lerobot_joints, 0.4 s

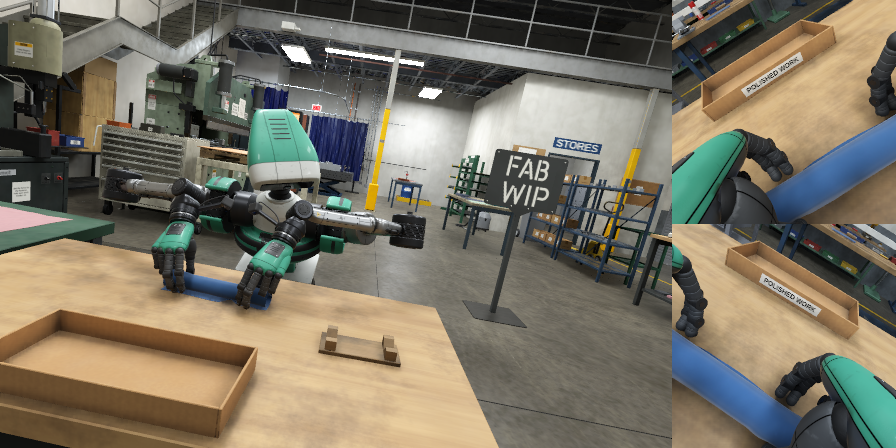R joints 123 50 -88 115 -109 70 -111, 590 -86 867, 1 20 -98, 100 6 3, 47, tips 15 16 125, 24 77 126, 6 77 125, -10 40 66, -22 39 59. L joints 128 47 -94 111 74 -65 67, 598 71 867, 0 -20 -98, -99 10 -2, 46, tips 15 -16 125, 24 -76 125, 6 -78 125, -10 -40 66, -21 -39 60. Torso joints 80. Base. Camera 1367 283 1202, -98 -6 -18, -9 98 16
{"right_j1.pos": 122.8, "right_j2.pos": 50.4, "right_j3.pos": -88.2, "right_j4.pos": 114.6, "right_j5.pos": -109.4, "right_j6.pos": 69.7, "right_j7.pos": -111.3, "right_grip.pos": 49, "right_thumb_x.pos": 14.8, "right_thumb_y.pos": 15.8, "right_thumb_z.pos": 124.5, "right_index_x.pos": 23.6, "right_index_y.pos": 77.4, "right_index_z.pos": 125.7, "right_middle_x.pos": 6.2, "right_middle_y.pos": 77.4, "right_middle_z.pos": 125.5, "right_ring_x.pos": -9.6, "right_ring_y.pos": 40.4, "right_ring_z.pos": 65.6, "right_little_x.pos": -21.6, "right_little_y.pos": 39.3, "right_little_z.pos": 59.3, "left_j1.pos": 127.7, "left_j2.pos": 47.5, "left_j3.pos": -94.1, "left_j4.pos": 111.3, "left_j5.pos": 73.9, "left_j6.pos": -65.4, "left_j7.pos": 67.5, "left_grip.pos": 47, "left_thumb_x.pos": 15.3, "left_thumb_y.pos": -16.3, "left_thumb_z.pos": 124.6, "left_index_x.pos": 23.7, "left_index_y.pos": -76.0, "left_index_z.pos": 125.5, "left_middle_x.pos": 6.4, "left_middle_y.pos": -77.7, "left_middle_z.pos": 125.5, "left_ring_x.pos": -10.1, "left_ring_y.pos": -39.8, "left_ring_z.pos": 66.0, "left_little_x.pos": -21.4, "left_little_y.pos": -38.8, "left_little_z.pos": 59.6, "t1.pos": 79.9, "forward.pos": 0.0, "left.pos": 0.0, "turn_left.pos": 0.0}

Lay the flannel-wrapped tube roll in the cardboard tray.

{"right_j1.pos": 122.7, "right_j2.pos": 50.3, "right_j3.pos": -88.2, "right_j4.pos": 114.4, "right_j5.pos": -109.4, "right_j6.pos": 69.7, "right_j7.pos": -111.3, "right_grip.pos": 16, "right_thumb_x.pos": 14.7, "right_thumb_y.pos": 30.8, "right_thumb_z.pos": 124.7, "right_index_x.pos": 23.6, "right_index_y.pos": 60.8, "right_index_z.pos": 125.8, "right_middle_x.pos": 6.2, "right_middle_y.pos": 61.7, "right_middle_z.pos": 125.5, "right_ring_x.pos": -9.6, "right_ring_y.pos": 40.4, "right_ring_z.pos": 65.7, "right_little_x.pos": -21.2, "right_little_y.pos": 39.5, "right_little_z.pos": 58.9, "left_j1.pos": 127.7, "left_j2.pos": 47.5, "left_j3.pos": -94.1, "left_j4.pos": 111.4, "left_j5.pos": 73.9, "left_j6.pos": -65.4, "left_j7.pos": 67.4, "left_grip.pos": 16, "left_thumb_x.pos": 15.2, "left_thumb_y.pos": -31.3, "left_thumb_z.pos": 124.7, "left_index_x.pos": 23.7, "left_index_y.pos": -60.1, "left_index_z.pos": 125.5, "left_middle_x.pos": 6.4, "left_middle_y.pos": -61.9, "left_middle_z.pos": 125.5, "left_ring_x.pos": -10.2, "left_ring_y.pos": -39.9, "left_ring_z.pos": 65.9, "left_little_x.pos": -20.6, "left_little_y.pos": -38.6, "left_little_z.pos": 59.8, "t1.pos": 79.9, "forward.pos": 0.1, "left.pos": 0.0, "turn_left.pos": 0.0}
